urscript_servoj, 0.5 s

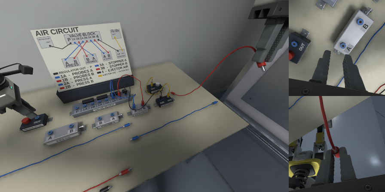R joints 140 51 -116 95 -50 113 37, 361 -277 367, -25 -2 -97, 10 -99 0, 12. L joints 110 90 -106 114 -87 90 -22, 350 409 163, 4 -4 -100, -73 -69 0, 24. Torso joints 451. Base. Head 0 45. Camera 121 0 477, 71 0 -71, 0 -100 0
servoj([2.4372, 0.8835, -2.0327, 1.6615, -0.8748, 1.9689, 0.6473]) # right
rq_move(228) # right
servoj([1.9126, 1.5677, -1.8561, 1.9954, -1.5268, 1.5637, -0.3827]) # left
rq_move(200) # left
set_torso([0.451])
set_base([0.000, 0.000, 0.0000])
set_head([0.0009, 0.7861])

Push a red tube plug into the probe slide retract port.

servoj([2.5028, 0.5852, -2.0464, 1.6421, -0.3933, 1.8922, 1.0907]) # right
rq_move(255) # right
servoj([1.9078, 1.5964, -1.8610, 1.9258, -1.5517, 1.5925, -0.4862]) # left
set_torso([0.450])
set_base([0.000, 0.000, -0.0002])
